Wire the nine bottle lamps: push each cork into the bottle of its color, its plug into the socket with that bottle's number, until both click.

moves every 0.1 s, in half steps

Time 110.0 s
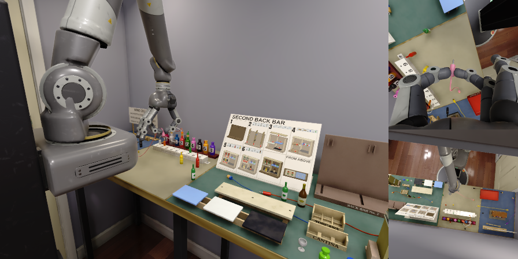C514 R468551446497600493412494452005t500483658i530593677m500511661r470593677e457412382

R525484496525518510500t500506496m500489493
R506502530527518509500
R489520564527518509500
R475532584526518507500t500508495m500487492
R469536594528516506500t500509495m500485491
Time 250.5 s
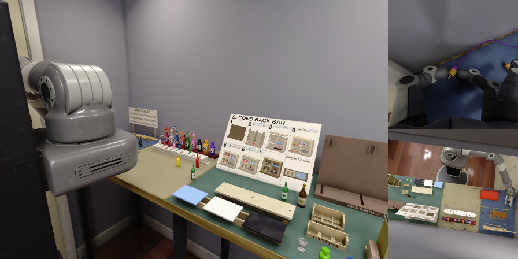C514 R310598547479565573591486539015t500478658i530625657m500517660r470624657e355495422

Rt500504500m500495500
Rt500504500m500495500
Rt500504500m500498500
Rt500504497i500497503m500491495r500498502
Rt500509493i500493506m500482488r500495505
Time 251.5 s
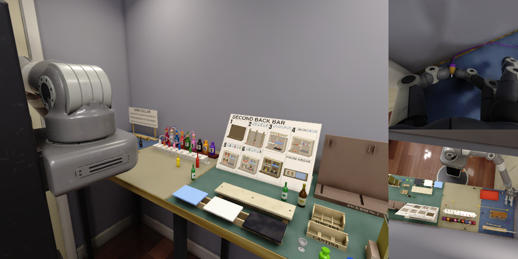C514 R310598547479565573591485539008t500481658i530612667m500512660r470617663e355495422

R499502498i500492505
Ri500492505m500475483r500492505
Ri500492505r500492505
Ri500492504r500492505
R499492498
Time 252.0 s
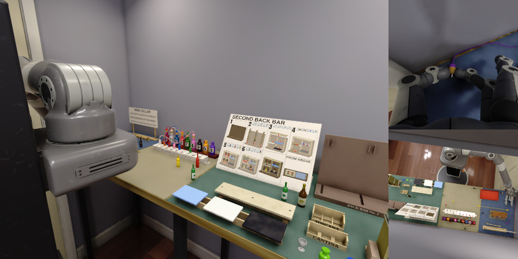C514 R310598546479565573591485539007t500481658i530600674m500512661r470614665e355496421

R499474498r500492505
R503452496499498503500i500496501r500492505
R509434491r500492505
R511418486498496501500i500497501r500492505
R509408482496494500500r500491504
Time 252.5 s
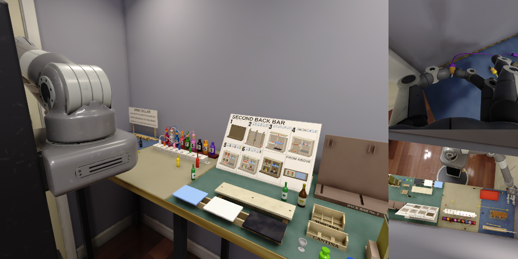C514 R311581544477565572590486542007t500481658i530595676m500512661r470601673e357480420

R512404483495494498500r500493504
R510404484495494498500
R506404486493492499500
R506406486493492499500
R507408487493494499500
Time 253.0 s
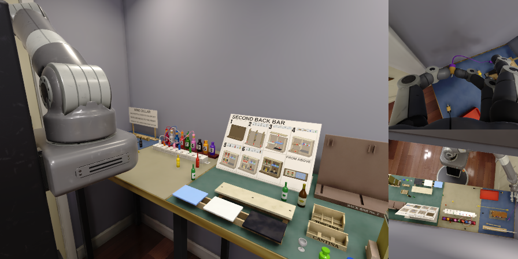C514 R313555539473569567587488548007t500481658i530594676m500512661r470596676e370456420

R504408487493494499500
R504408487494494501500
R505408488494492501500e560446499
R504408487493492499500e558452500
R504408487495494498500e551458495
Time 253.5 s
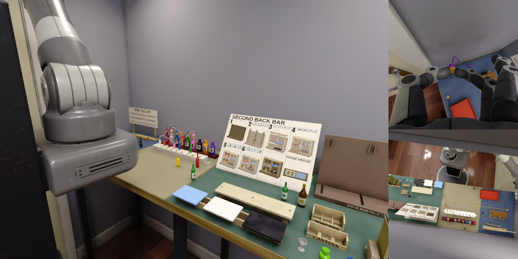C514 R314529535469572561583490554007t500481658i530594676m500512661r470595676e385440418

R503422487495494498500e539468494
R503442492496496500500
R501464497
R502486499498498501500
hold
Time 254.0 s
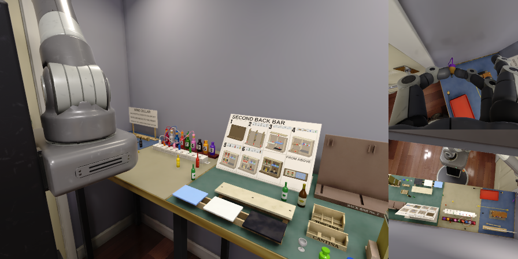C514 R315518534467574559582492557007t500481658i530594676m500512661r470595676e391434417

hold
hold
hold
R500502500
hold
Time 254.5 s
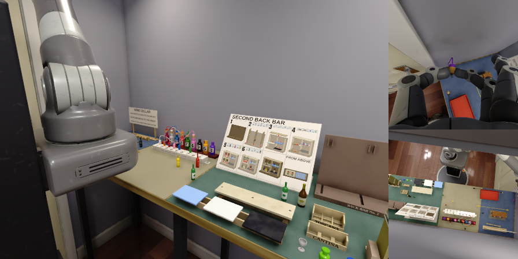C514 R315519534467574558582492557007t500481658i530594676m500512661r470595676e391434417

hold
hold
R517502512
R537504529502498499500
R558510549500496500500
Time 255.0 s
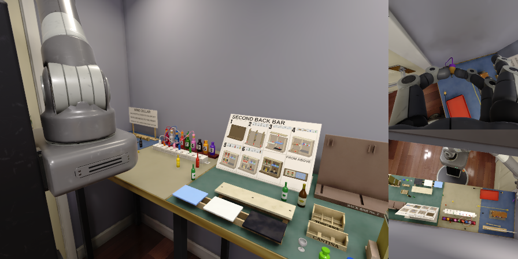C514 R320520538467574559581491558007t500481658i530594676m500512661r470595677e393435419

R574512562501494502500
R581512567501494502500
R584512561501494502500
R590516544501492502500
R598518527501492502500
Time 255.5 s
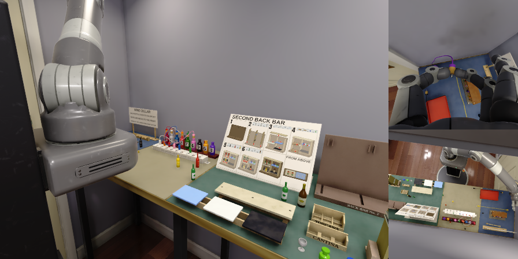C514 R343524553462573557577491563007t500481658i530594676m500512661r470595677e410438432

R601518501501494502500
R598518477501494502500
R595520461501494502500
R595520457501494502500
R593522453501494502500
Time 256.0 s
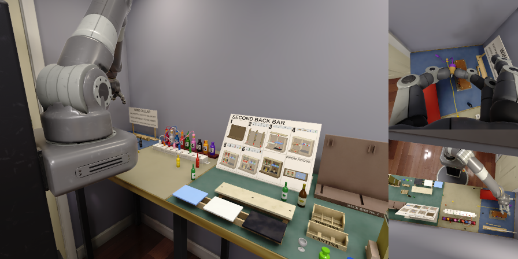C514 R370529545458572556574491567007t500481658i530594676m500512661r470595677e435433430

R589520451
R586520443500496500500
R583522438500494500500
R581524434500494500500
R579522434498494501500
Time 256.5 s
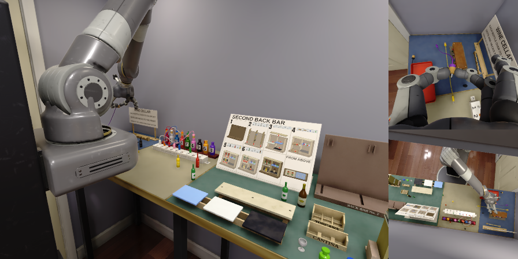C514 R394535529456571555571490570007t500481658i530594676m500512661r470595677e459430420

R578522432498494501500
R579522434500496500500
R579522434501496502500
R578524432501494502500
R579524431
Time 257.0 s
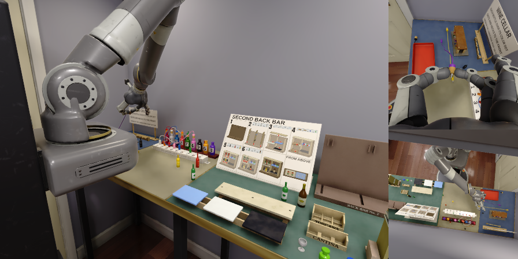C514 R415541510454570554568489572007t500481658i530594676m500512661r470595677e483432405

R578522432498496501500
R575522431498494501500
R574524429500496500500
R576524428501498502500e564534414
R573522427501496502500e560538410
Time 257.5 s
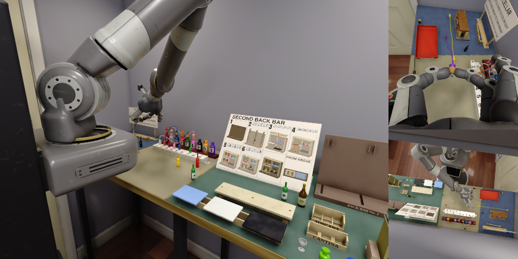C514 R436547490452569554566488574007t500481658i530594676m500512661r470595677e502439384

R573522427e550536408
R570524426500498500500e540536406
R566526422500498500500
R561530420502498499500
R552534416502498499500
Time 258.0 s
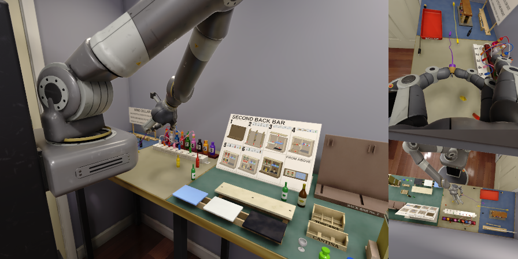C514 R454554468451568554564486575007t500481658i530594676m500512661r470595677e512449356

R544538413503498501500
R538542411503498501500
R536544410502500499500
R532548412502500499500
R528556417502500499500
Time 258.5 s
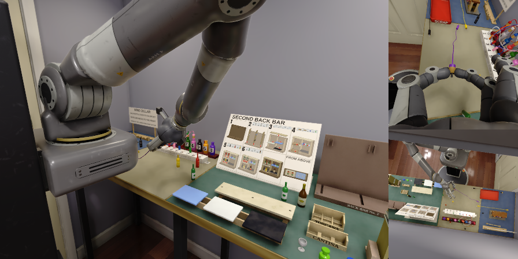C514 R464566444451566557564483575007t500481658i530594676m500512661r470595677e512462328

R519570428502500499500
R511582441
R503586461499500498500
R496584475
R496572484
